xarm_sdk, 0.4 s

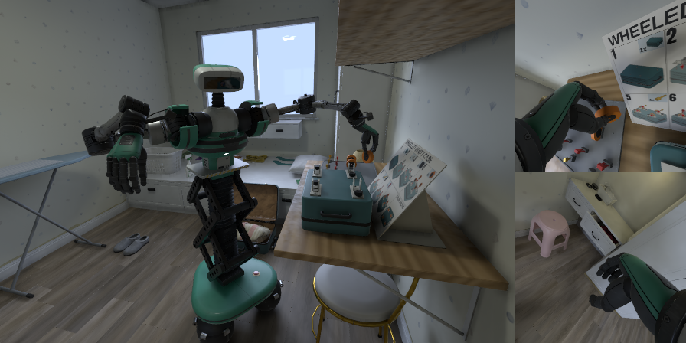R 423 -490 1116, 1 1 -100, 82 -57 0, 42, tips 15 18 125, 21 75 125, 4 76 125, -12 76 122, -28 78 109. L 554 464 1060, 0 -1 -100, -37 -93 1, 11, tips 15 -34 125, 24 -60 126, 7 -61 125, -10 -42 56, -22 -42 51. Base. Camera 1103 -626 1336, -75 59 -30, 63 78 -4
right.set_servo_cartesian([422.9, -490.0, 1116.1, 179.9, -0.6, 55.2])
right.set_gripper_position(372)
right.move_thumb(15.0, 18.3, 124.5)
right.move_index(21.0, 74.8, 124.8)
right.move_middle(4.1, 75.8, 125.0)
right.move_ring(-12.4, 76.3, 121.8)
right.move_little(-27.6, 77.8, 109.1)
left.set_servo_cartesian([553.9, 464.0, 1059.5, 179.4, 0.1, -22.0])
left.set_gripper_position(96)
left.move_thumb(14.7, -34.4, 124.6)
left.move_index(23.8, -59.8, 125.8)
left.move_middle(6.8, -60.6, 125.0)
left.move_ring(-10.0, -42.4, 55.8)
left.move_little(-21.8, -41.9, 50.7)
base.move(0.0, 0.0, 0.0)

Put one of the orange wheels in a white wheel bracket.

right.set_servo_cartesian([423.0, -490.0, 1116.2, 179.9, -0.6, 55.2])
right.set_gripper_position(373)
right.move_thumb(15.0, 18.7, 123.8)
right.move_index(21.0, 75.0, 124.8)
right.move_middle(4.1, 75.9, 125.0)
right.move_ring(-12.5, 76.5, 121.7)
right.move_little(-27.5, 77.6, 109.1)
left.set_servo_cartesian([581.0, 390.8, 1088.8, 179.0, 0.0, -39.8])
left.set_gripper_position(0)
left.move_thumb(16.8, -53.0, 118.5)
left.move_index(21.9, -49.8, 122.1)
left.move_middle(6.0, -53.0, 121.6)
left.move_ring(-10.5, -41.9, 56.3)
left.move_little(-21.0, -41.1, 51.1)
